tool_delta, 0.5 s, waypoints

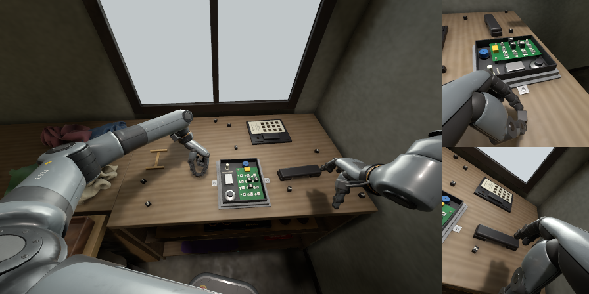R 321 449 251, 0 100 0, 20 0 98, 96, tips 17 -13 122, 29 106 123, 6 107 125, -18 107 121. L -94 607 401, -11 81 -58, -98 -19 -7, 5, tips 17 -31 123, 25 -61 125, 6 -44 70, -13 -41 62. Base. Head 11 48. Camera 642, 0 75 66, 100 0 0

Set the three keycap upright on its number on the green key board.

R500500500 L510505497517448498495t501495499i500505498m500500500r500500499 B500500501
